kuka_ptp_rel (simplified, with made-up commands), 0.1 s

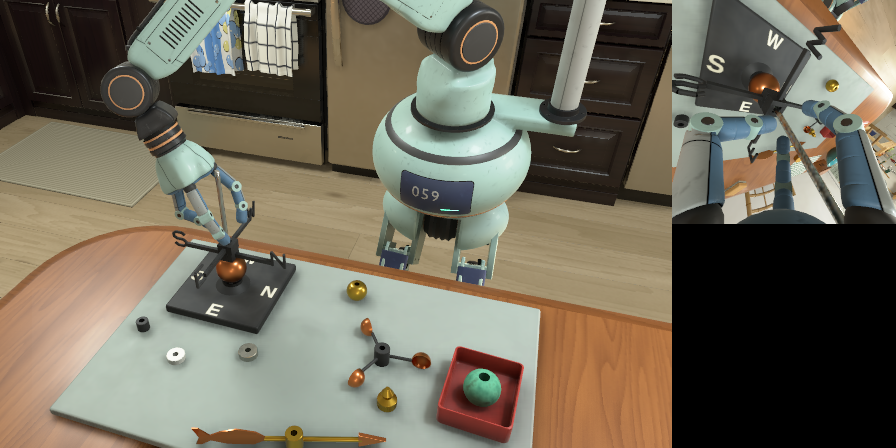R joints 45 44 84 27 70 -150, 396 -289 153, 1 48 -88, 1 88 48, 40, tips 0 -18 133, 29 15 151, -29 15 151. Torso joints 275. Base. Camera 1069 143 720, -76 -27 -59, -33 94 -1

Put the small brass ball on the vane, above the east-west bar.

PTP_REL {A1 0.07, A2 -0.60, A3 -0.08, A4 -0.12, A5 0.64, A6 0.27}
GRIP(46.8)
